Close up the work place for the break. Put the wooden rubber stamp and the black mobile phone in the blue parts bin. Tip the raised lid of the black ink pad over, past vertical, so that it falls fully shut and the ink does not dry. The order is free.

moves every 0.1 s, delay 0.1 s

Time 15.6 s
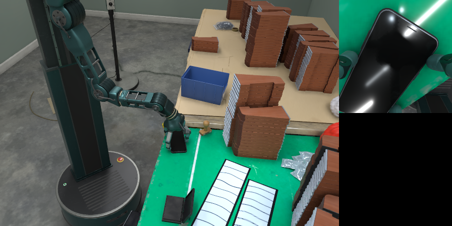C538 R505735498500600500401500490093t500439653i545526652m455526652e425677518

R500479500i484487497m513490498
R499481500i485486498m512490499
Ri485486497m511490499
Ri486486497m511490499
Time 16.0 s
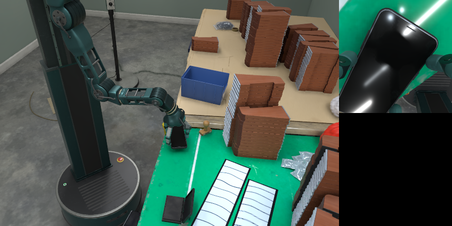C538 R504728498500600500401500490093t500439652i544526652m456526652e425677518

Ri486485497m511490498
Ri486484497m510489498
R502490504500498499500i487484497m510489498
R505475512501495496500i487483497m510489498
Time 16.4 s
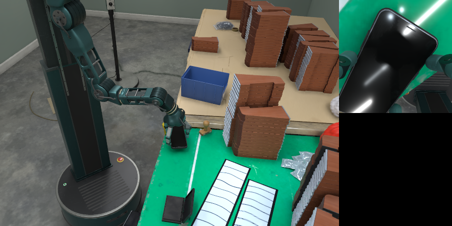C538 R505727498501600500401501489093t500439652i544525652m456526652e425677518

R509464522501491494500i487483497m509489498
R514460533500487492500i488483497m509489498
R518459541499484492500i488483497m508489499
R519462546499483492500i488482497m508489499
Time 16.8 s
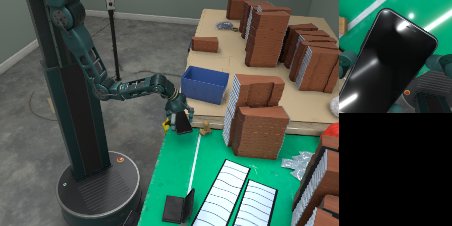C538 R511710512511599501405511471093t500439652i544525652m456526652e427676520

R521466548499482493500i488482497m507489499
R522469549499481494500i489482497m507488499
R522470550499482496500i489482497m507488499
R523473552499482498500i489482497m507488499
